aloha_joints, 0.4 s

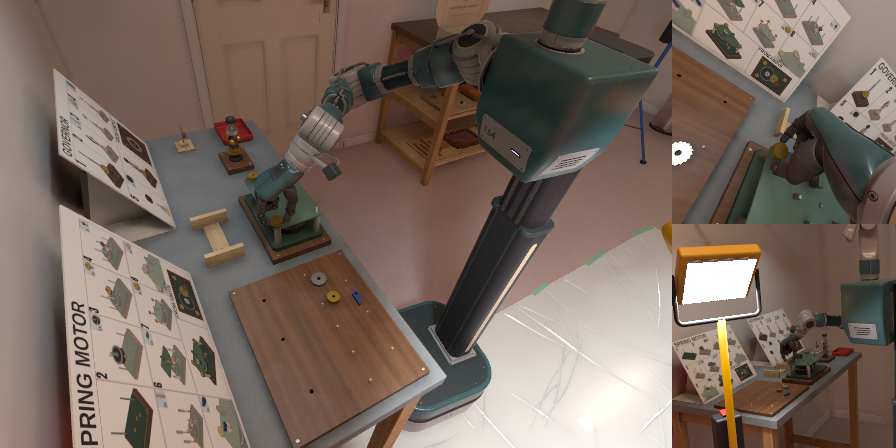R joints 46 47 -58 117 32 -79 56, 528 -122 97, 1 0 -100, 100 5 1, 18, tips 16 24 124, 15 69 126, 7 44 69, -10 41 62, -22 41 56. Torso joints 769. Base. Camera 658 471 671, -30 -65 -70, -93 36 7
[0.804, 0.821, -1.004, 2.044, 0.564, -1.380, 0.979, 0.19, 0.016, 0.024, 0.124, 0.015, 0.069, 0.126, 0.007, 0.044, 0.069, -0.010, 0.041, 0.062, -0.022, 0.041, 0.056, 0.769, 0.000, 0.000, 0.000]

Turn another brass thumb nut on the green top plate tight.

[0.803, 0.822, -1.004, 2.043, 0.564, -1.379, 0.979, 0.05, -0.001, 0.034, 0.125, 0.031, 0.059, 0.125, 0.007, 0.044, 0.069, -0.010, 0.041, 0.062, -0.021, 0.041, 0.055, 0.769, 0.000, 0.000, 0.000]
